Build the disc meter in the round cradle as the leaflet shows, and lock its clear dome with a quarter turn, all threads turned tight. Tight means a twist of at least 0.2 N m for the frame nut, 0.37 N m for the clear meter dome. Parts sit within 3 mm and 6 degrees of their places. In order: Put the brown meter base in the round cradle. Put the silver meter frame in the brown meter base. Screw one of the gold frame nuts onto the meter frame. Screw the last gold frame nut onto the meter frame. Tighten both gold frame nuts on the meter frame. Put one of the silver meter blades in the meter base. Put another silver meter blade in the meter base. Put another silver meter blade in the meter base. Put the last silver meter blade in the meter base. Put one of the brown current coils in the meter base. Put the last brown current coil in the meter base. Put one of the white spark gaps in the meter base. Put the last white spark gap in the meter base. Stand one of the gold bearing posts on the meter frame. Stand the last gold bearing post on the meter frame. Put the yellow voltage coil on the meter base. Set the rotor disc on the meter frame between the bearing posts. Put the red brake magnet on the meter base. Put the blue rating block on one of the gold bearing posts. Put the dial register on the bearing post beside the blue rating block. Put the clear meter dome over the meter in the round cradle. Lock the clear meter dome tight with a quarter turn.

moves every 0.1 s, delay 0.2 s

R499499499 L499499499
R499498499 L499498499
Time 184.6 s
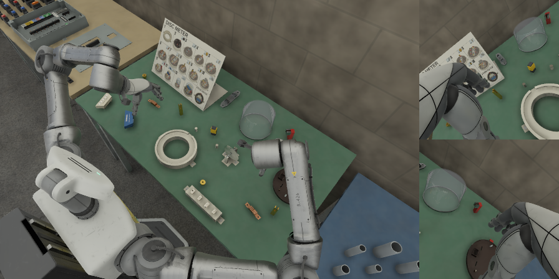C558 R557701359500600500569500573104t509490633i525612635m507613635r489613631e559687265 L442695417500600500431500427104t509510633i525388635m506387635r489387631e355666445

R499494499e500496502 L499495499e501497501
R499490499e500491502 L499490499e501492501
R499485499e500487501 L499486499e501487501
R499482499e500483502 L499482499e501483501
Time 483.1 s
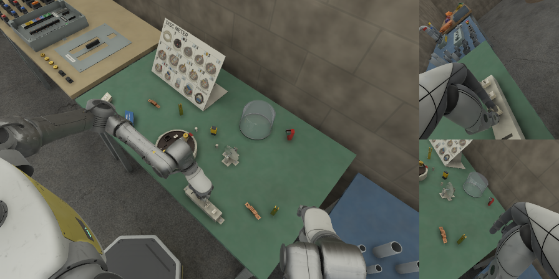C558 R564682295500600500523500597054t511502634i516599635m507547580r489543571e525610192 L493745342500600500426500567000t517462634i518439635m507452571r489456563e398691402

Lt501488496r500498499
Lt501488496
Lt501488496
L497498501t501488496
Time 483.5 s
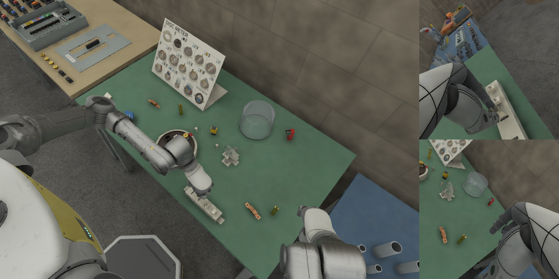C558 R564682295500600500523500597054t511502634i516599635m507547580r489543571e525610192 L494739342500600500426500567001t517462634i518439635m507451568r489453560e399688403

L492497509t501488496
L486495519t501488496
L479493529t501488496
L474492538t501488496
L471491543t501488496
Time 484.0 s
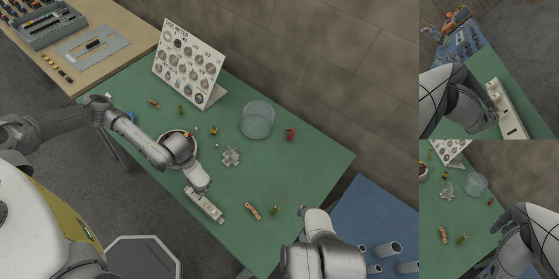C558 R565682295499600500523500597054t511502634i516599635m507547580r489543571e525609192 L491738346500600500426500567001t517462634i518439635m507451568r489453560e396687406

L469490545t501488496
L469490546499500500500t501488496
L469490546t501488496
L469492545t501488496
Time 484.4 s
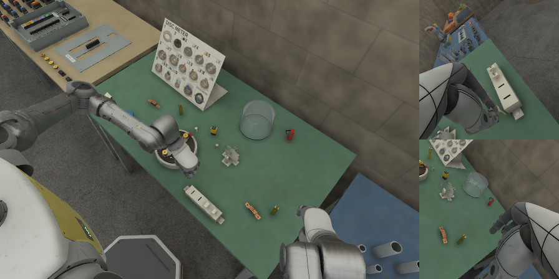C558 R564682295500600500523500597054t511502634i516599635m507547580r489543571e525609192 L479735364501600500426501567001t517462634i518439635m507451568r489453560e380679415

L469493544500500500500t501488496
L472495541t501488496
L475497538t501488496
L477501533t501488496
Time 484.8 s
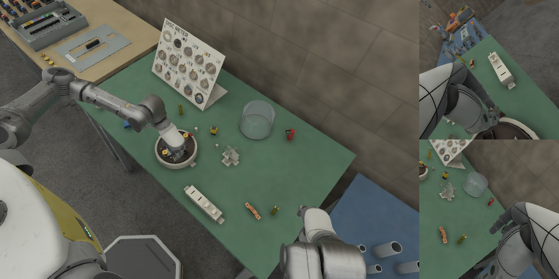C558 R564682295499600500523500597054t511502634i516599635m507547580r489543571e525609192 L466732384501600499426502567001t517462634i518439635m507451568r489453560e364668421

L480504529t501488496
L484508523500500500500t501488496
L487511517t501488496
L491513511t501488496
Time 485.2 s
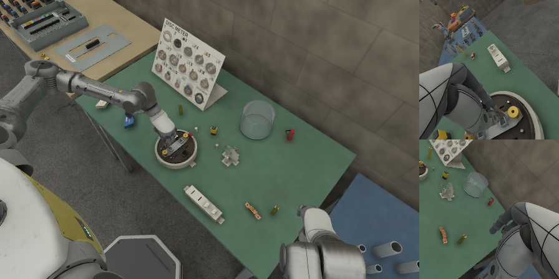C558 R564682295500600500523500597054t511502634i516599635m507547580r489543571e525609192 L457732399502600499426502567001t517462634i518439635m507451568r489453560e354663422

L495513506t501488496
L498509502t501488496
Lt501488496
Lt501488496
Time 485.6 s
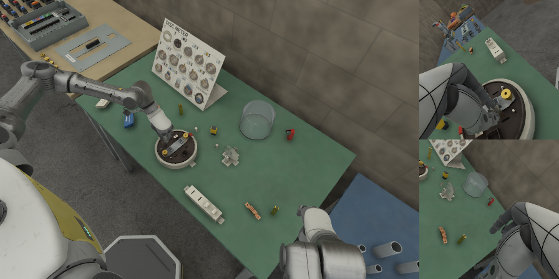C558 R564682295500600500523500597054t511502634i516599635m507547580r489543571e525609192 L453738404502600498426502567001t517462634i518439635m507451568r489453560e351664421

Lt501488496
Lt501488496
L499501500t501488496
L499504500499500500500t501488496
L499505500t501488496
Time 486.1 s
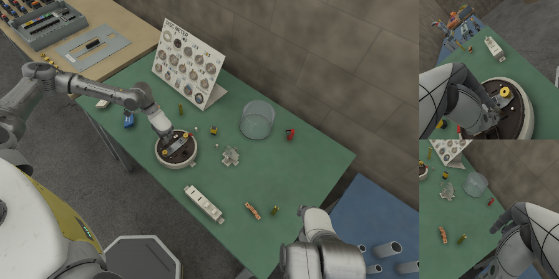C558 R564682295500600500523500597054t511502634i516599635m507547580r489543571e525609192 L453738404501600499426502567001t517462634i518439635m507451568r489453560e352664421

L499505499t501488496
L499504499t501488496
L499504499t501488496
L499505500t501488496
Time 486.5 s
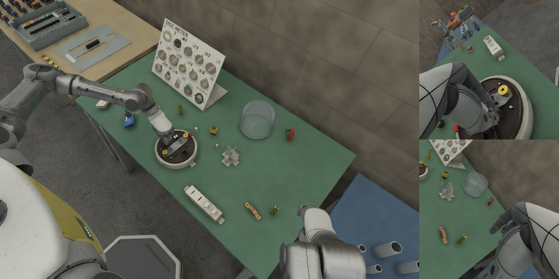C558 R564682295500600500523500597054t511502634i516599635m507547580r489543571e525609192 L453741404501600497426503567001t517462634i518439635m507451568r489453560e352666421

L499505500t501488496
L498505500t501488496
L498505500t501488496
L499504499t501488496
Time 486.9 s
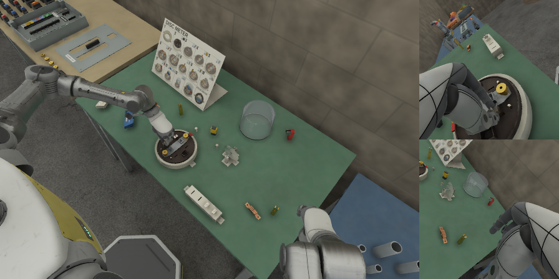C558 R564682295500600500523500597054t511502634i516599635m507547580r489543571e525609192 L453743404501600498426503567001t517462634i518439635m507451568r489453560e353667420

L499504499t501488496
L499505499t501488496
L499505500t501488496e502501500
Lt501488496e503499501
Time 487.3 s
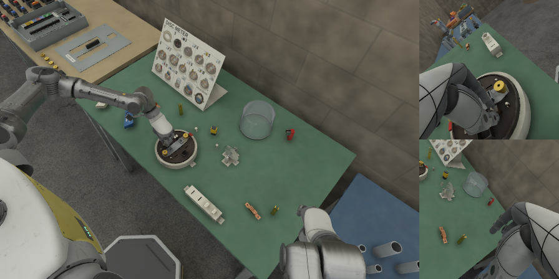C558 R564682295500600500523500597054t511502634i516599635m507547580r489543571e525609192 L453746404501600498426503567001t517462634i518439635m507451568r489453560e353668420

L499500500t501488496
Lt501488496
Lt501488496
Lt500489497i501510497
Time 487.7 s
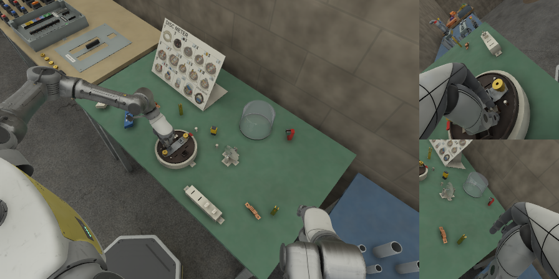C558 R564682295500600500523500597054t511502634i516599635m507547580r489543571e525610192 L453747404501600498426503567001t517462634i518439635m507451568r489453560e353668420

Lt500496499i500504499
Lt500501500i501500500
Li500500499
Lt500501500i500499500
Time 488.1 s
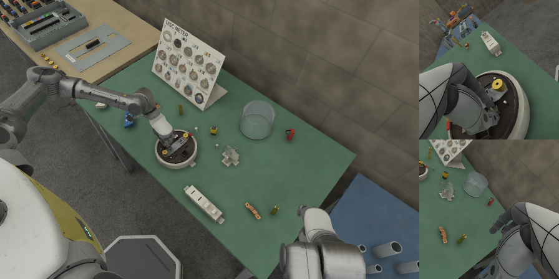C558 R564682295500600500523500597054t511502634i516599635m507547580r489543571e525610192 L453747404501600498426503567002t516462634i517438636m507451567r489453560e353668420

hold
Lt500502500i500498500
Li500497500
hold
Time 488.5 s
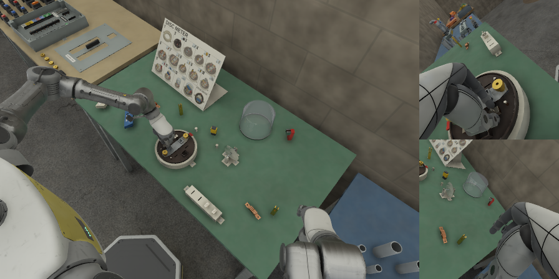C558 R564682295500600500523500597054t511502634i516599635m507547580r489543571e525610192 L453747404501600498426503567004t516464634i517437636m507451567r489453560e353668420

hold
hold
L499492499i499497500
L499484499
L501481497m500500502r500501502
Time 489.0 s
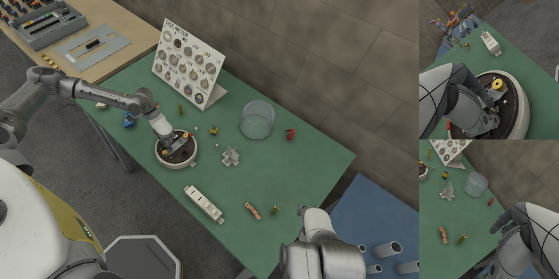C558 R564682295500600500523500597054t511502634i516599635m507547580r489543571e525610192 L453747404501600498426503567006t516466634i518436635m507451567r489453560e353668420

L503484493m500501505r500502505
L509488485t500501500m500503506r500501506
L516492476m500501505r500501506
L522494467r500501505
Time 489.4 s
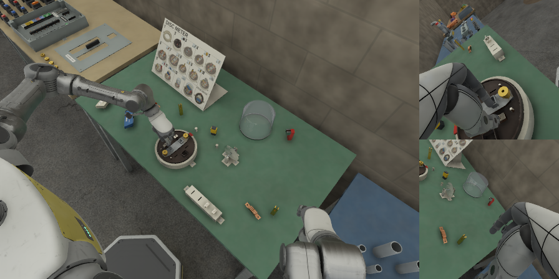C558 R564682295500600500523500597054t511502634i516599635m507547580r489543571e525610192 L454740403501600498426503567008t516466634i517433635m507452569r489454562e353665421

L527495461m500500502r500502504
L529495459501500500500m499500502r500501503
L529496458m499500502
L528497458m500500502
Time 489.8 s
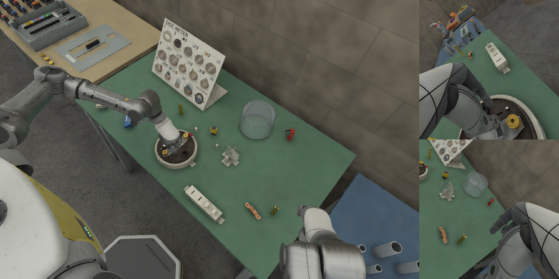C558 R564682295500600500523500597054t511502634i516599635m507547580r489543571e525610192 L464738390501600498426502567008t516466634i517432635m507453574r489456569e361669420

L528497458m500500502
L528497458m500500502
L528498458501500500500m500500502
L528498458m500500502
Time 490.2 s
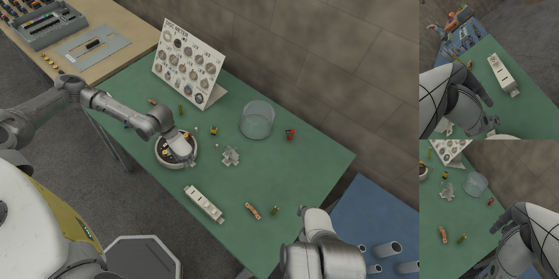C558 R564682295500600500523500597054t511502634i516599635m507547580r489543571e525610192 L477736372501600499426501567008t516466634i517432635m507453577r489457571e376676417

L528498458m500500502
L527501460
L525502463
L521504468
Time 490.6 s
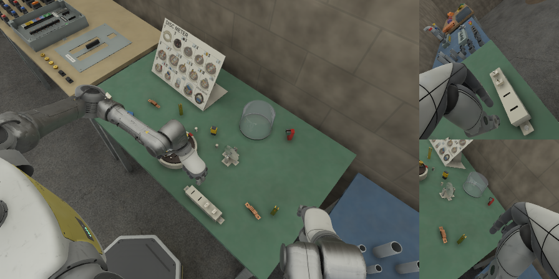C558 R564682295500600500523500597054t511502634i516599635m507547580r489543571e525610192 L489736354500600499426500567008t516466634i517432635m507454579r489457571e393683410

L517506474501501499500
L511508482
L507509489
L502507495
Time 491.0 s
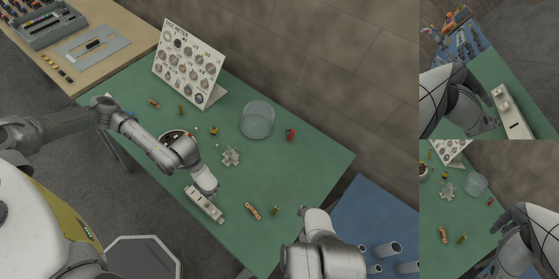C558 R564682295500600500523500597054t511502634i516599635m507547580r489543571e525610192 L500738340500600500426500568008t516466634i517432635m507454580r489457571e405687401

hold
hold
hold
L497504498
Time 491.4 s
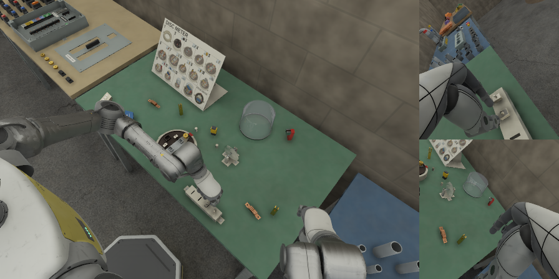C558 R564682295500600500523500597054t511502634i516599635m507547580r489543571e525610192 L502741337500600500427500568008t516466634i517432635m507454580r489457571e408689398

L496509496500499500500
L496511496
L497512498
L498511499
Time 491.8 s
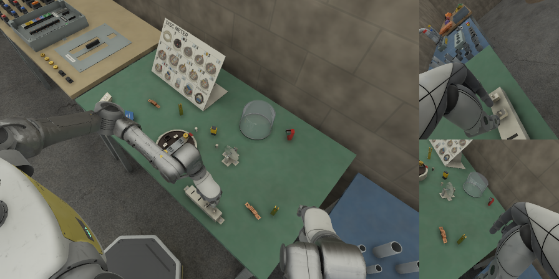C558 R564682295500600500523500597054t511502634i516599635m507547580r489543571e525610192 L501743336500600500426500568008t516466634i517432635m507454580r489457571e407691397

L498508500
L498504500
hold
hold
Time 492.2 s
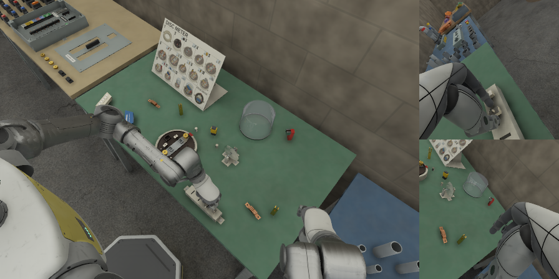C558 R564682295500600500523500597054t511502634i516599635m507547580r489543571e525610192 L501748336500600500426500567008t516466634i517432635m507454580r489457571e406693396

Lt500499500
Lt500496500i500504500
L499500500
Lt500496500i500504500
Lt501496500i501504500
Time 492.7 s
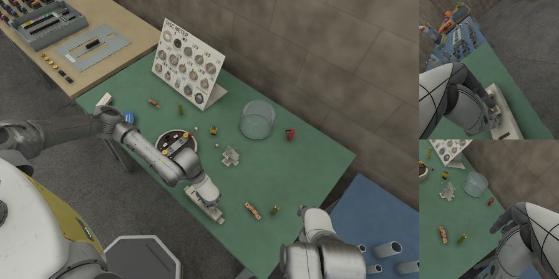C558 R564682295500600500523500597054t511502634i516599635m507547580r489543571e525610192 L501748336500600500426500567005t516464634i517434635m507454580r489457571e406693395

Lt501496500i501504500
Lt500497499i500504499
Lt501492497i501508497m500500497r500500497
Lt501488495i502512495
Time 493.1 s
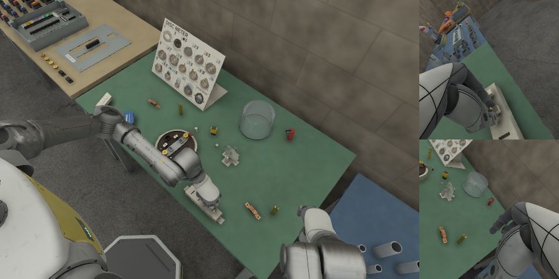C558 R564682295500600500523500597054t511502634i516599635m507547580r489543571e525610192 L501748336500600500426500567001t516462635i517437636m507453580r489457571e406693395

Lt501488496m500500496r500500497
Lt501487496i502512496m500500497r500500497
Lt501488496m500500497r500500497
L498497500t501488496m500500497r500500497
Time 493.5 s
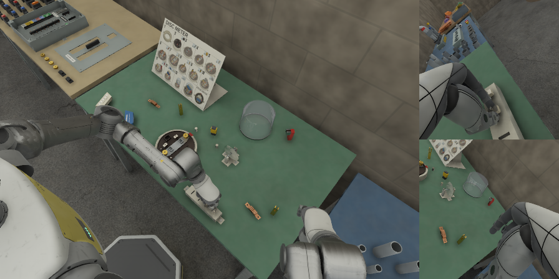C558 R564682295500600500523500597054t511502634i516599635m507547580r489543571e525610192 L501749336500600500426500567000t517461634i517438635m507453576r489456568e406693395

L498490500t501488496m500500497r500499497
L499483500t501488497m500500497r500499497
L499479500t501488497m500500497r500499497
L499479500t501488496m500500497
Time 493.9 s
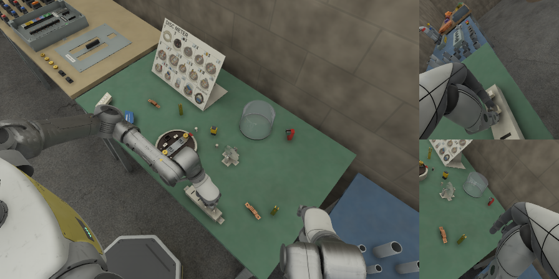C558 R564682295500600500523500597054t511502634i516599635m507547580r489543571e525610192 L501746335500600500426500567000t517461634i517438635m507453573r489456564e406693396

L499486500t501488496m500499497r500499498
hold
hold
hold
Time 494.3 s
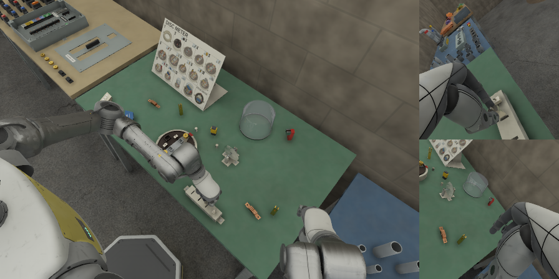C558 R564682295500600500523500597054t511502634i516599635m507547580r489543571e525610192 L501739335500600500426500567000t517461634i517438635m507452569r489455561e407690398

hold
L495498510
L491496522
L486495535499500500500
L483494544e477481525
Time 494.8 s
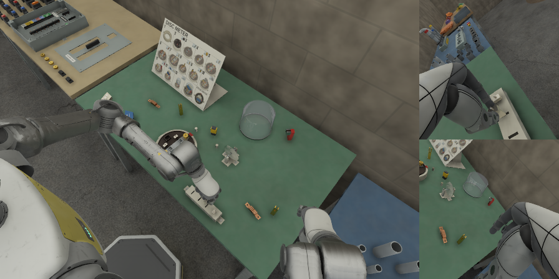C558 R565682295499600500523500597054t511502634i516599635m507547580r489543571e525610192 L500739338500600500426500567000t517461634i517438635m507452568r489454560e406689399

L481494549499500499500
L481493552
L481494552
L481494552499500500500
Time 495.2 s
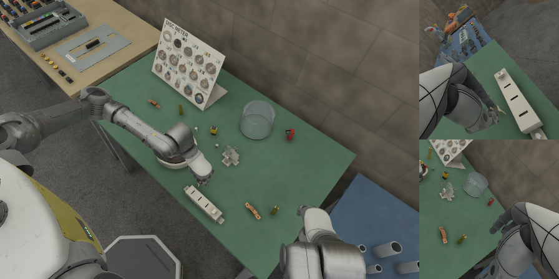C558 R564682295499600500523500597054t511502634i516599635m507547580r489543571e525610192 L493737358501600499426502567000t517461634i517438635m507452568r489454560e396682409

L480494552
L480495552
L482497549500500499500
L483499545
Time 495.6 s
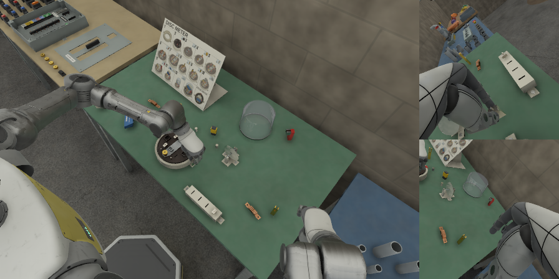C558 R564682295499600500523500597054t511502634i516599635m507547580r489543571e525609192 L485735380502600498426503567000t517461634i517438635m507452568r489454560e383674417

L485502538499500500500
L488504530
L492507520
L494509513
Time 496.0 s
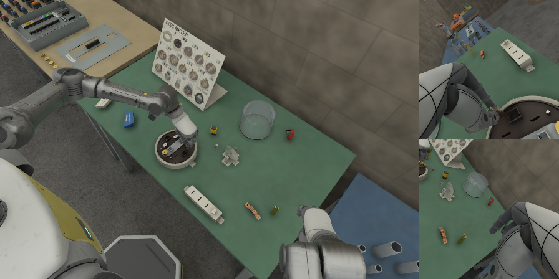C558 R564682295500600500523500597054t511502634i516599635m507547580r489543571e525609192 L479735398503600497426504567000t517461634i517438635m507452568r489454560e375669420

L497506506501500500500
hold
hold
L498500500
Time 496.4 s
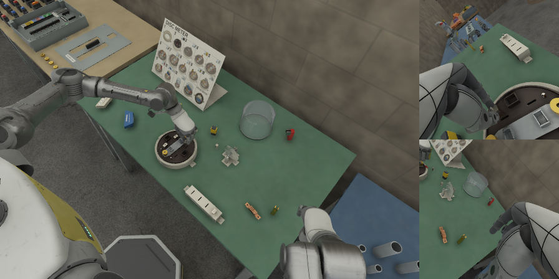C558 R564682295500600500523500597054t511502634i516599635m507547580r489543571e525609192 L477738403503600497426504567000t517461634i517438635m507452568r489454560e374670420

L499502500
L499504500
L499505500
L499505500
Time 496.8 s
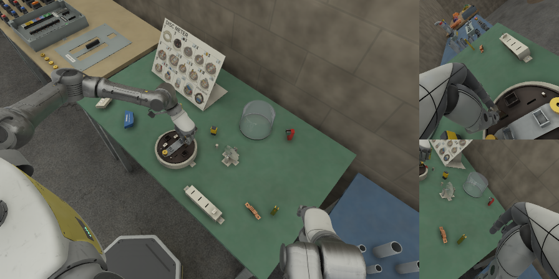C558 R564682295500600500523500597054t511502634i516599635m507547580r489543571e525609192 L477739403503600497426504567000t517461634i517438635m507452568r489454560e374670420

L499504499
L498504499
L498506499
L499499500
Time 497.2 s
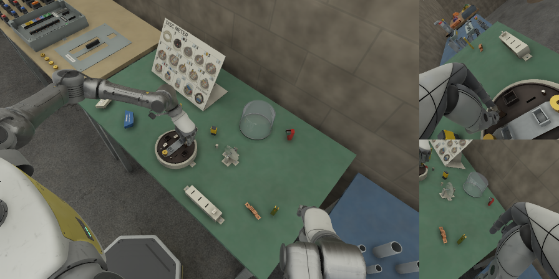C558 R564682295500600500523500597054t511502634i516599635m507547580r489543571e525609192 L478741403503600497426504567000t517461634i517438635m507452568r489454560e374671419

L499497501
hold
hold
hold
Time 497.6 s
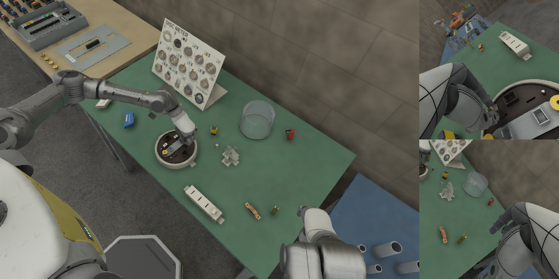C558 R564682295499600500523500597054t511502634i516599635m507547580r489543571e525610192 L478741403503600497426504567000t517461634i517438635m507452568r489454560e375671419

hold
L497498499
L498497500
L499496500
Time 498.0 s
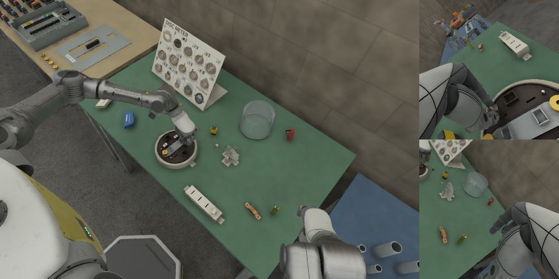C558 R564682295500600500523500597054t511502634i516599635m507547580r489543571e525609192 L477741403503600498426504567000t517461634i517438635m507452568r489454560e374671419

L499496500
hold
hold
hold
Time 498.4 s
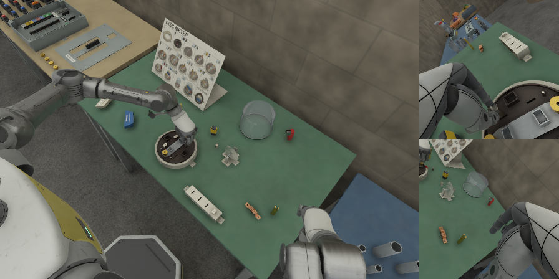C558 R564682295499600500523500597054t511502634i516599635m507547580r489543571e525609192 L477740403503600498426504567000t517461634i517438635m507452568r489454560e374671420

L498499500499500500500
L499500500497500501500
L499500500496501501500
L499500500496501501500
L498501501497500501500
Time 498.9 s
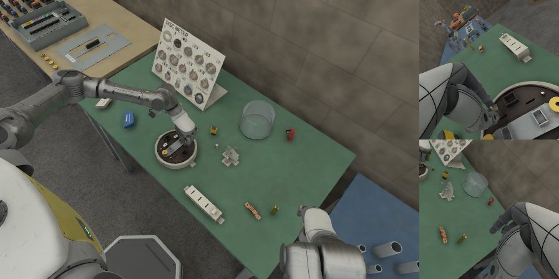C558 R564682295500600500523500597054t511502634i516599635m507547580r489543571e525609192 L477740403502600495426505567000t517461634i517438635m507452568r489454560e374671419

L498503501498500501500
L498504500
L499504500
L499505500
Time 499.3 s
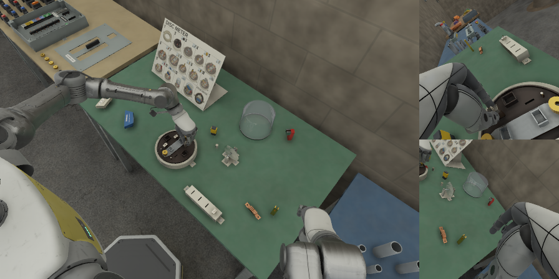C558 R564682295500600500523500597054t511502634i516599635m507547580r489543571e525609192 L477741403500600491427506568000t517461634i517438635m507452568r489454560e376672419

L499505499
L498505499
L498504500
L499504500
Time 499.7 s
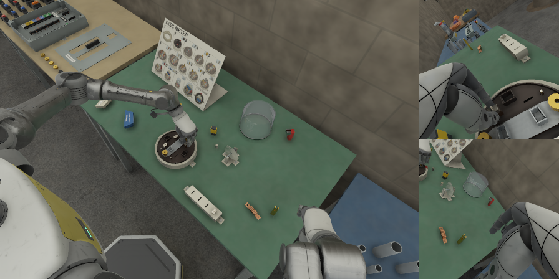C558 R564682295500600500523500597054t511502634i516599635m507547580r489543571e525609192 L477744403500600491427506568000t517461634i517438635m507452568r489454560e377673418

L499504500
L499504500
L498504500
L498503500
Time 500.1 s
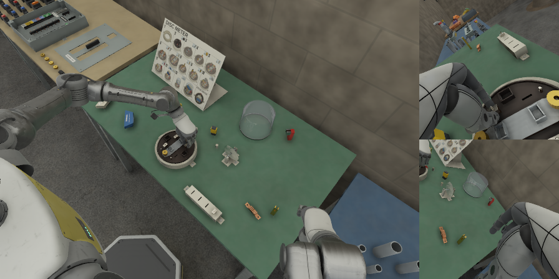C558 R564682295500600500523500597054t511502634i516599635m507547580r489543571e525609192 L477746403500600491427506568000t517461634i517438635m507452568r489454560e377674418

hold
hold
Lt501494498i501506498
Lt500501500i500501500
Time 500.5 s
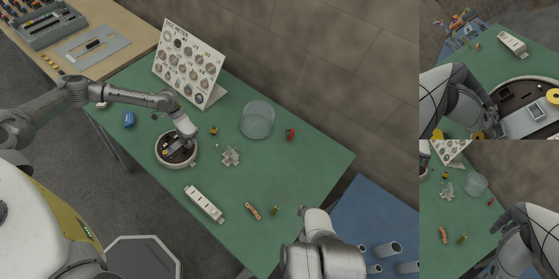C558 R564682295500600500523500597054t511502634i516599635m507547580r489543571e525609192 L477747403500600491427506568000t517461634i517438635m507452568r489454560e377675417

Li500499500
hold
Lt500502500i500500499
Lt500503500i500500499
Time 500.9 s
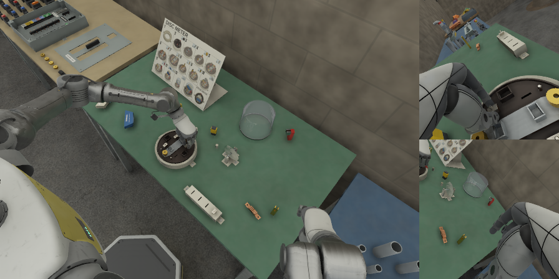C558 R564682295500600500523500597054t511502634i516599635m507547580r489543571e525609192 L477747403500600491427506568001t517461634i517435636m507452568r489454560e377675417

Lt499505500i500498499
L499500500t499506501
L499495500t499507501
L498486500
L499481498t499506501i500500501
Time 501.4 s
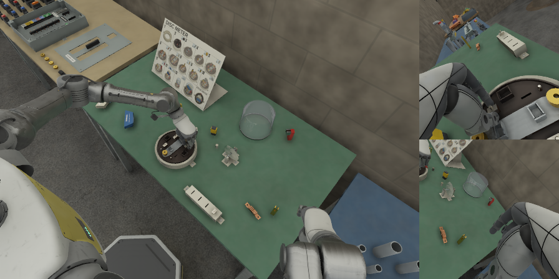C558 R564682295500600500523500597054t511502634i516599635m507547580r489543571e525609192 L477747403500600491427506568003t517462633i517434635m507452568r489454560e377675417

L502483492t500502500m500500501r500500501
L507487481t500499500i499500500m500500504r500502505
L512490469501500500500m500501504r500501506e512498499
L516493460t500498500m500501508r500501506e516501497
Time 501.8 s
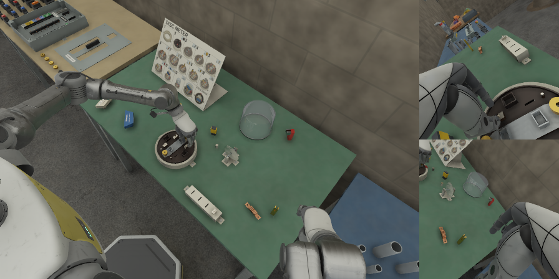C558 R564682295500600500523500597054t511502634i516599635m507547580r489543571e525609192 L478741402500600491427506568010t515469634i517433636m507452568r489454561e376672419

L519494453502500500500r500501506e521504495
L520495449
L520495449502500499500m499500502r500500503
L520496449m499500502
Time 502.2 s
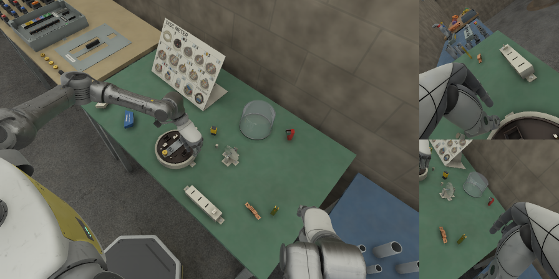C558 R564682295499600500523500597054t511502634i516599635m507547580r489543571e525610192 L485738386500600493427504568008t516467634i516432635m507453576r489456568e383673418

L520497449502500499500m500500502
L520498449m500499502
L520498449502500500500
L519499450
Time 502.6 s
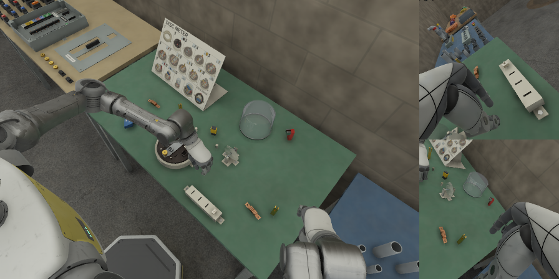C558 R564682295500600500523500597054t511502634i516599635m507547580r489543571e525610192 L494736364500600496427503568008t516466634i517432635m507454579r489456571e394678412

L519500453502499499500
L516503458
L513504465501500499500
L509507474
